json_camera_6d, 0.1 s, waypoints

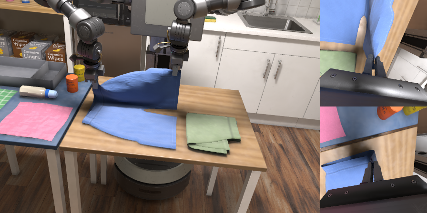R -284 -95 1278, -6 62 78, 8 -78 62, 5. L 63 -148 1226, -6 62 78, 9 -78 62, 8. Base. Camera 723, 9 -85 -53
{"right": {"position": [-0.284, -0.095, 1.278], "rotation": [-0.995, -0.103, 0.001, 0.081, -0.778, 0.623], "gripper": 0.005}, "left": {"position": [0.063, -0.148, 1.226], "rotation": [-0.994, -0.105, 0.005, 0.085, -0.780, 0.620], "gripper": 0.008}, "base": [0.000, 0.000, 0.000]}

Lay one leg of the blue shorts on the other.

{"right": {"position": [-0.284, -0.095, 1.278], "rotation": [-0.995, -0.104, 0.001, 0.082, -0.775, 0.626], "gripper": 0.004}, "left": {"position": [0.064, -0.149, 1.227], "rotation": [-0.994, -0.105, 0.005, 0.085, -0.779, 0.621], "gripper": 0.009}, "base": [0.023, 0.000, 0.000]}
